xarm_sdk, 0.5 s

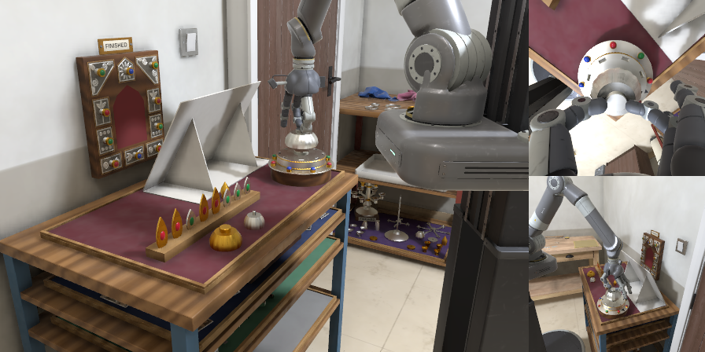R 293 -459 161, 0 -2 -100, 22 -98 2, 27, tips 0 -27 159, 30 95 176, 0 23 161, -30 95 176. Base. Camera 380 871 486, 2 -94 -34, -100 -2 0
arm.set_servo_cartesian([293.2, -459.1, 160.8, 179.0, 0.1, 12.7])
arm.set_gripper_position(149)
arm.move_thumb(0.0, -26.7, 159.0)
arm.move_index(30.3, 95.0, 175.9)
arm.move_middle(0.0, 23.3, 160.8)
arm.move_ring(-30.3, 94.9, 176.4)
base.move(0.0, 0.0, 0.0)

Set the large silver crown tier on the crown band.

arm.set_servo_cartesian([293.7, -456.8, 150.8, 178.7, 0.1, 12.7])
arm.set_gripper_position(66)
arm.move_thumb(0.0, -10.7, 149.9)
arm.move_index(30.3, 95.9, 175.7)
arm.move_middle(0.0, -1.6, 146.7)
arm.move_ring(-30.3, 94.8, 176.5)
